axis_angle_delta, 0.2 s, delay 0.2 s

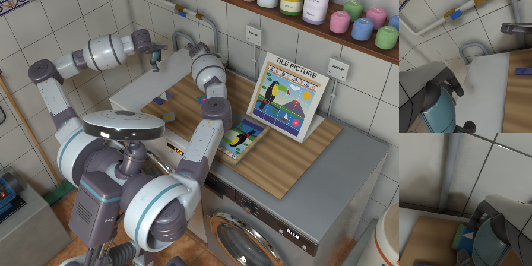R 949 346 13, 6 21 -98, 95 -31 0, 30, tips 25 23 135, 25 91 135, 9 54 84. L 702 501 142, 1 1 -100, -76 -64 -2, 37, tips 23 -18 142, 23 -98 144, 9 -54 93. Base. Camera -248 -791 1314, 46 51 -73, 68 -73 -8

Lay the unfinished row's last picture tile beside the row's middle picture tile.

right position: -0.3 -0.7 3.3; rotation: -0.22 -0.96 0.16 0.4; gripper: 1.4; thumb: 0.0 0.8 -0.3; index: 0.1 -0.7 -0.2; middle: 0.0 0.1 -0.5
left position: 0.0 0.0 0.0; gripper: 3.7; thumb: 0.0 0.0 0.0; index: 0.0 0.0 0.0; middle: 0.0 0.0 0.0
base: 0.0 0.0 0.0
